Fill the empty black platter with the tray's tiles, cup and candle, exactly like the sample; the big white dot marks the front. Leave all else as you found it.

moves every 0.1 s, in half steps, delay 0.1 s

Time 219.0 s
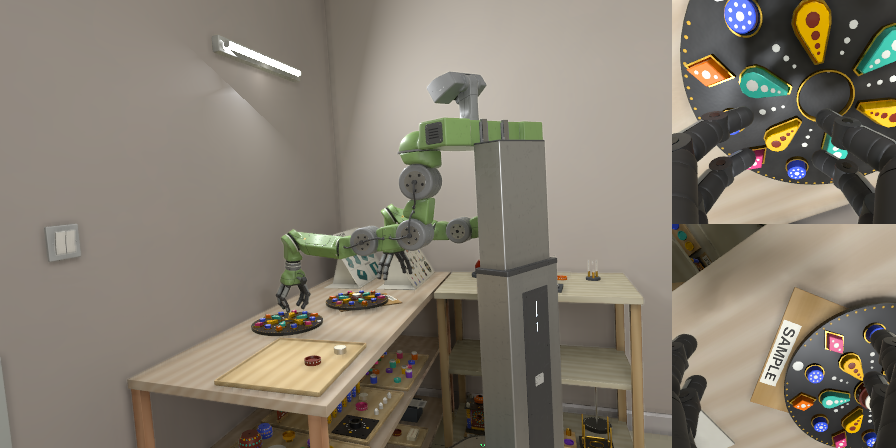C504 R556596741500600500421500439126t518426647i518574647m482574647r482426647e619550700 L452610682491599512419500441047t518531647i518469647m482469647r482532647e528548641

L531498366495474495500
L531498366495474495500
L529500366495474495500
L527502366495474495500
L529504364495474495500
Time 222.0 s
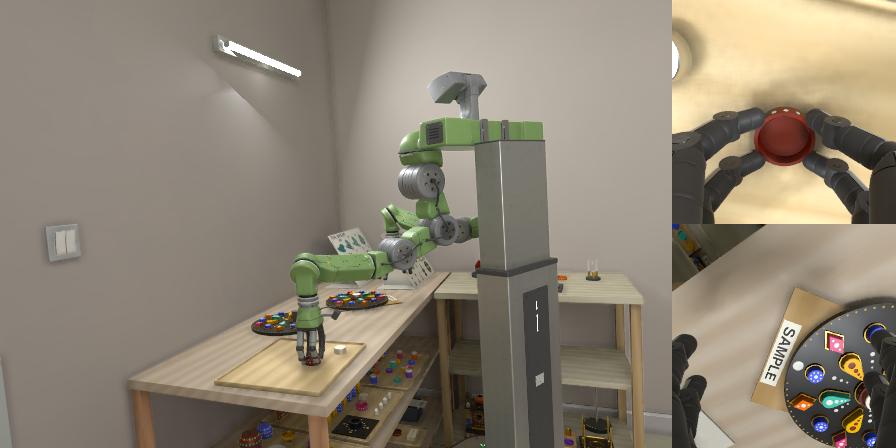C504 R556596741500600500421500439126t518426647i518574647m482574647r482426647e618550700 L475620574500600500478500402029t519523646i518478646m482478645r482523646e545555609

L502484500t500489497i500517495m500515496r500484495
L503472504i500516495m500514496
L498466521t500490497r500485496
L490466543i500515495m500513496r500486496
L482474567t499491497i500514495m500512496r500487496
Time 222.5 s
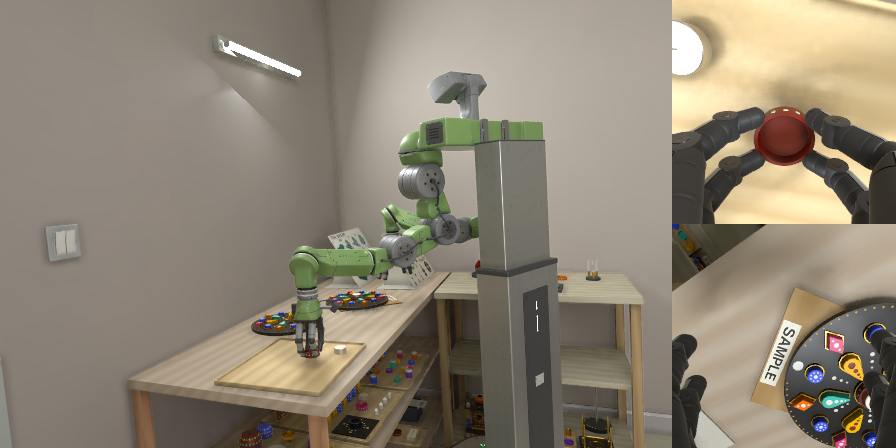C504 R556596741500600500421500439126t518426647i518574647m482574647r482426647e618550700 L474613578499600500478499402030t519523646i518478646m482477646r482523646e545552610

L475482592t499492498i500513496m500511497
L471488614r500488497
L465488627m500512497
L465490633502500500500t500490497i500515495m500513496r500486496
L465492633t500489496i500516495m500514495r500484495
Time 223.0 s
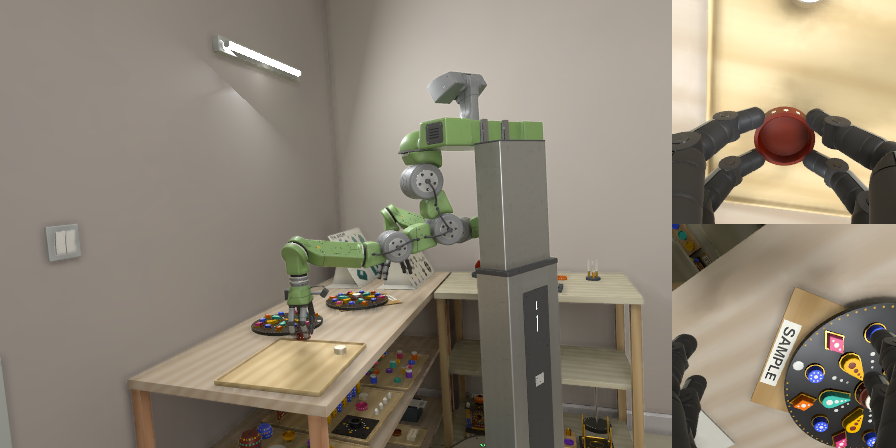C504 R556596741500600500421500439126t518426647i518574647m482574647r482426647e618550700 L465610610500600499478499402030t518524646i518478646m482477646r482524646e542549618

L465494633
L465496633i500515495m500514496r500485495
L463498633t500490497
L465500633
L465500633
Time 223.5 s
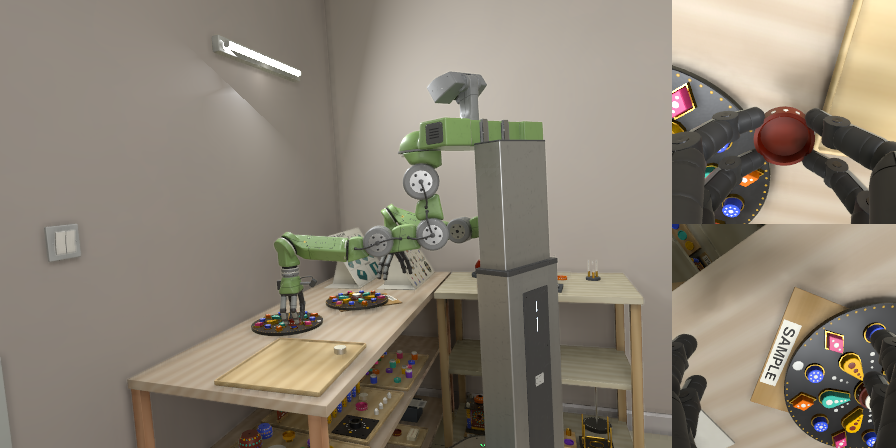C504 R556596741500600500421500439126t518426647i518574647m482574647r482426647e619550700 L454609646500600499478499403030t519523646i518478646m482477646r482523646e530545630

L464502631
L466506619
L471508603
L480508577
L487508551
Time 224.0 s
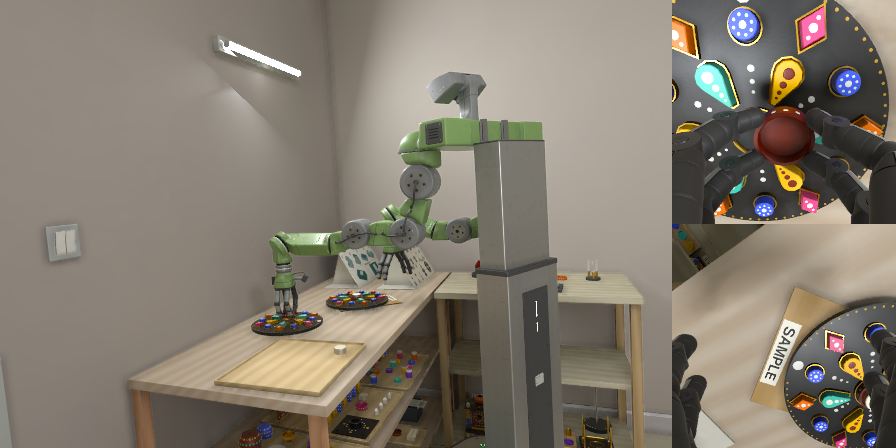C504 R556596742500600500421500439126t518426647i518574647m482574647r482426647e619550700 L446612677501600499478499402030t519523646i518478646m482477646r482523646e516540645

L494506523
L499500506
Lt499492497i501513496m501511496r501488496
Lt499494498i501510497m501509497r501490497
L502498500
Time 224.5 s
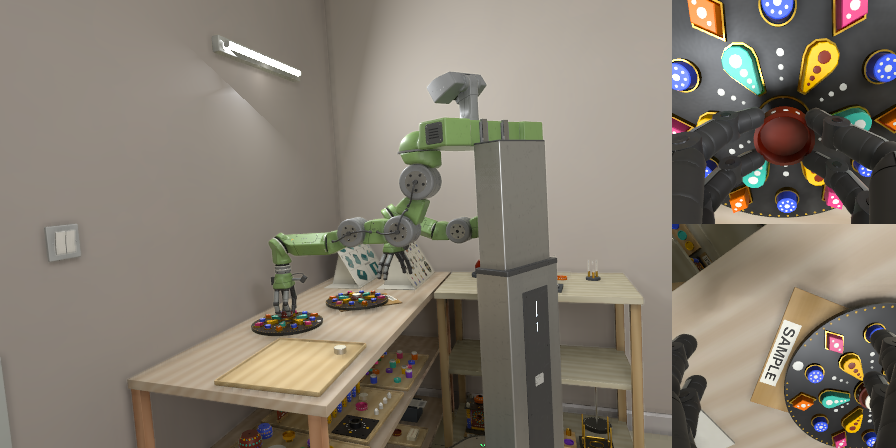C504 R556596741500600500421500439126t518426647i518574647m482574647r482426647e619550700 L445613680500600500478500402030t518524646i518478646m482477646r482523646e514539647

L502506500t500492498i501512497m501511497r501488497
L502514500t500490497i501514496m501513496r501487496
L504516499r501486496
L504512499
L504508499t500491497r501487496
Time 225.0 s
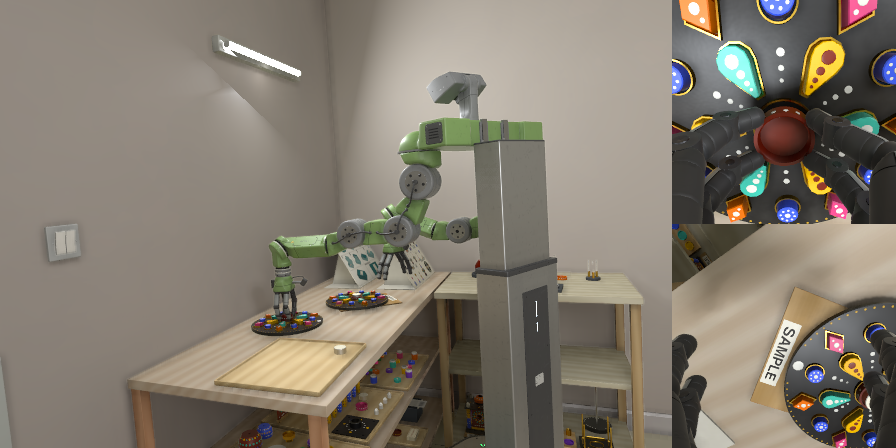C504 R556596741500600500421500439126t518426647i518574647m482574647r482426647e619550700 L445617680500600500478500402030t518523646i518477646m482477646r482523646e514541647

L502506500
Li501513496m501512496r501488496
hold
L504498499
hold
Lt500494498i501510497m501509497r501491497
L502496500t500498499i500503499m500503499r500497499
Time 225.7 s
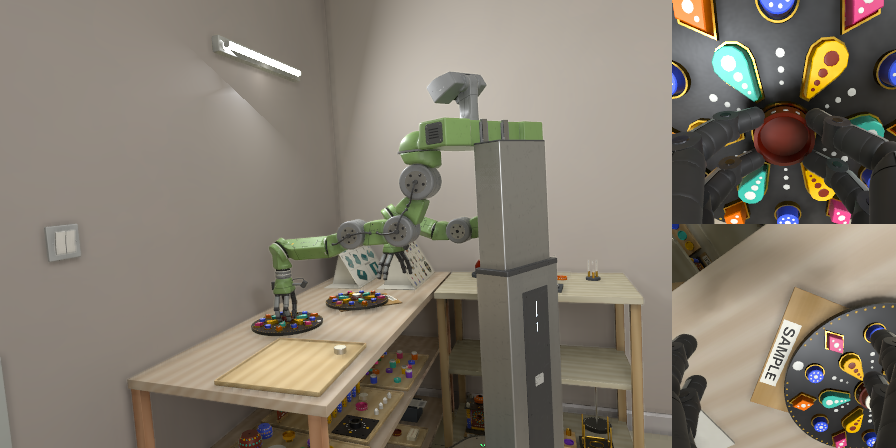C504 R556596741500600500421500439126t518426647i518574647m482574647r482426647e619550700 L445618680500600500478500402030t519524646i518477646m482477646r482524646e514541647

L500496500t500501500i500499500m500499500r500501500
Lt500501500i500499500m500499500r500501500
Lt500502500i500498500m500498500r500502500
Lt500502500i500498500m500498500r500502500
L502494500t500504500i500496500m500496500r500503500
L502484500t500503500m500497500r500503500
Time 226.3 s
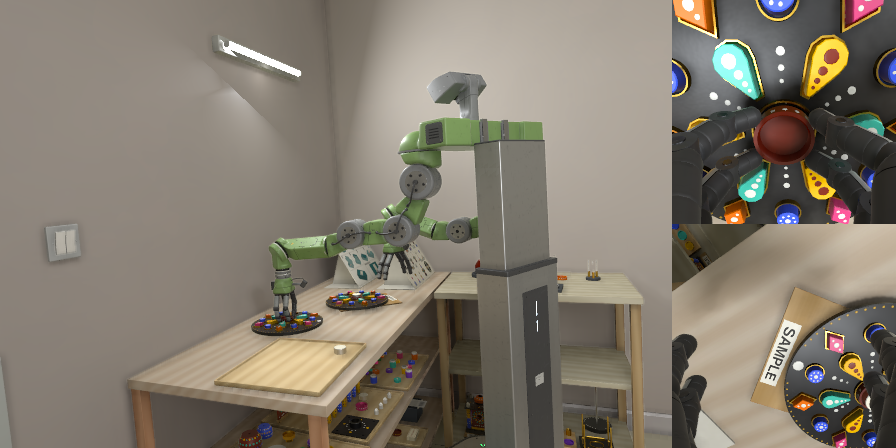C504 R556596741500600500421500439126t518426647i518574647m482574647r482426647e619550700 L444617680500600500478500402037t519526646i518474647m482474646r482526646e513541647

L505474495t500501500
L510468480500504500500t500501500i500498500m500499500
L515468460500508500500m500499500r500501500
L524474436500512500500
L532482414500518500500m500499501
